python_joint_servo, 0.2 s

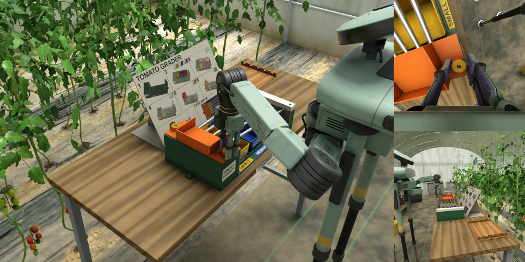R joints -113 109 60 131 55 98 83, 454 190 145, 0 0 -100, -94 33 0, 33. Torso joints 608. Base. Camera -114 1033 957, 51 -62 -59, -77 -64 0
arm.servo_j([-1.970, 1.911, 1.046, 2.291, 0.968, 1.710, 1.451])
arm.gripper.move(0.033)
torso.move(0.608)
base.move(0.000, 0.000, 0.000)

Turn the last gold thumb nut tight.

arm.servo_j([-1.977, 1.921, 1.050, 2.291, 0.963, 1.700, 0.961])
